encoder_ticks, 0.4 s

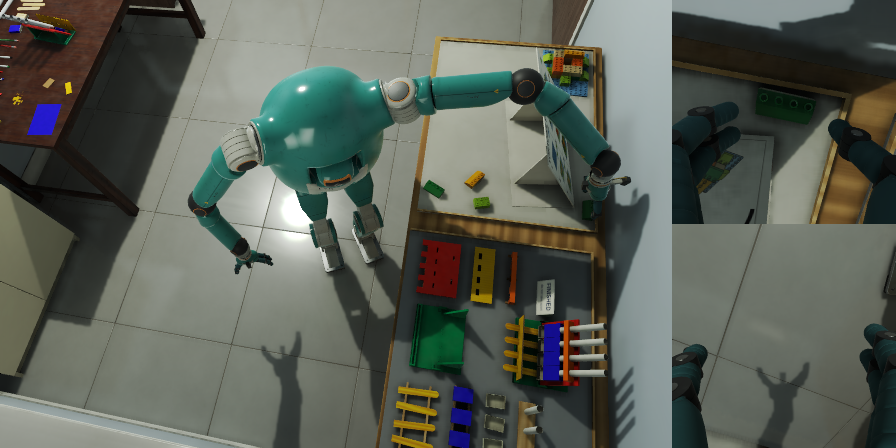R joints 8 43 -59 58 -150 17 131, 72 -418 339, 0 -1 -100, 1 100 -1, 126, tips 0 -75 146, 12 74 147, -12 74 147. L joints 110 95 -130 60 -59 55 -44, 440 717 851, 7 18 -98, 93 -36 0, 75, tips 0 47 145, 12 -45 146, -12 -45 147. Torso joints 427. Base. Camera 901 -102 2304, -41 3 -91, 30 95 -10
2143,2543,1373,2709,346,2243,3542,126,0,-75,146,12,74,147,-12,74,147,3295,3129,571,2728,1380,2670,1545,75,0,47,145,12,-45,146,-12,-45,147,427,0,0,2048

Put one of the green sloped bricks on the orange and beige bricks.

2142,2544,1375,2712,344,2244,3543,126,0,-75,146,12,74,147,-12,74,147,3196,3109,639,2701,1405,2642,1523,75,0,47,145,12,-46,146,-12,-45,147,426,0,0,2048
